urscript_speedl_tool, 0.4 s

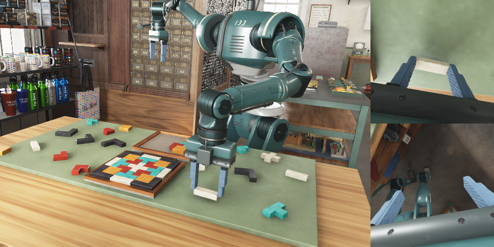R -121 127 1447, 0 100 0, -49 0 87, 110. L 73 361 669, -1 100 0, 90 0 -44, 59. Base. Camera 403, 2 29 96, 100 -5 0

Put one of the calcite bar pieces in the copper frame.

speedl(in_tool([0.000, 0.000, 0.000, 0.00, 0.00, 0.00]), a=5) # right
rq_move(0) # right
speedl(in_tool([0.136, -0.079, -0.077, -0.01, 0.00, 0.74]), a=5) # left
rq_move(128) # left
set_base([0.000, 0.000, 0.000])
